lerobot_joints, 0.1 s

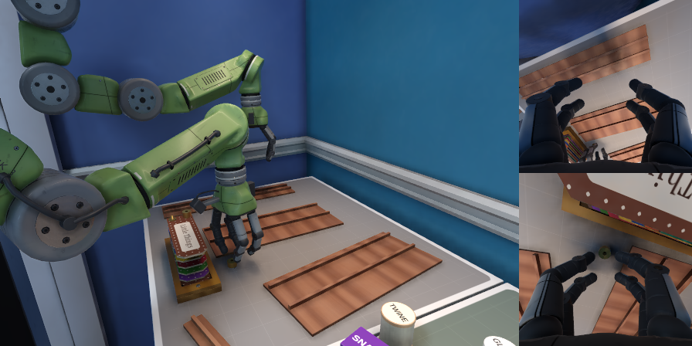R joints -32 -21 43 84 131 133 50, 369 -19 33, 0 0 -100, -38 93 0, 28, tips 18 -22 147, 18 22 147, -18 22 146, -18 -22 147. L joints 12 -10 75 42 129 137 -83, 515 288 139, 0 0 -100, 94 -35 0, 67, tips 18 42 147, 18 -42 146, -18 -42 147, -18 42 147. Torso joints 751. Base. Camera 241 -589 386, 30 90 -31, 94 -33 -5
{"right_j1.pos": -31.8, "right_j2.pos": -21.4, "right_j3.pos": 43.2, "right_j4.pos": 83.6, "right_j5.pos": 130.6, "right_j6.pos": 133.5, "right_j7.pos": 50.4, "right_grip.pos": 22, "right_thumb_x.pos": 18.4, "right_thumb_y.pos": -22.3, "right_thumb_z.pos": 146.7, "right_index_x.pos": 18.4, "right_index_y.pos": 21.8, "right_index_z.pos": 146.6, "right_middle_x.pos": -18.4, "right_middle_y.pos": 21.9, "right_middle_z.pos": 146.5, "right_ring_x.pos": -18.4, "right_ring_y.pos": -21.7, "right_ring_z.pos": 146.6, "left_j1.pos": 11.7, "left_j2.pos": -9.6, "left_j3.pos": 75.3, "left_j4.pos": 41.6, "left_j5.pos": 128.5, "left_j6.pos": 136.5, "left_j7.pos": -83.4, "left_grip.pos": 53, "left_thumb_x.pos": 18.4, "left_thumb_y.pos": 41.7, "left_thumb_z.pos": 146.7, "left_index_x.pos": 18.4, "left_index_y.pos": -41.7, "left_index_z.pos": 146.4, "left_middle_x.pos": -18.4, "left_middle_y.pos": -41.6, "left_middle_z.pos": 146.8, "left_ring_x.pos": -18.4, "left_ring_y.pos": 41.7, "left_ring_z.pos": 146.6, "t1.pos": 751.3, "forward.pos": 0.0, "left.pos": 0.0, "turn_left.pos": 0.0}

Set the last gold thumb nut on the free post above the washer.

{"right_j1.pos": -31.8, "right_j2.pos": -20.4, "right_j3.pos": 41.0, "right_j4.pos": 83.4, "right_j5.pos": 132.4, "right_j6.pos": 130.6, "right_j7.pos": 52.3, "right_grip.pos": 22, "right_thumb_x.pos": 18.4, "right_thumb_y.pos": -22.3, "right_thumb_z.pos": 146.8, "right_index_x.pos": 18.4, "right_index_y.pos": 21.5, "right_index_z.pos": 146.7, "right_middle_x.pos": -18.4, "right_middle_y.pos": 22.2, "right_middle_z.pos": 146.5, "right_ring_x.pos": -18.4, "right_ring_y.pos": -21.4, "right_ring_z.pos": 146.7, "left_j1.pos": 11.7, "left_j2.pos": -9.6, "left_j3.pos": 75.3, "left_j4.pos": 41.6, "left_j5.pos": 128.5, "left_j6.pos": 136.6, "left_j7.pos": -83.4, "left_grip.pos": 54, "left_thumb_x.pos": 18.6, "left_thumb_y.pos": 41.4, "left_thumb_z.pos": 146.6, "left_index_x.pos": 18.4, "left_index_y.pos": -41.6, "left_index_z.pos": 146.4, "left_middle_x.pos": -18.4, "left_middle_y.pos": -41.8, "left_middle_z.pos": 147.0, "left_ring_x.pos": -18.4, "left_ring_y.pos": 41.9, "left_ring_z.pos": 146.0, "t1.pos": 751.3, "forward.pos": 0.0, "left.pos": 0.0, "turn_left.pos": 0.0}
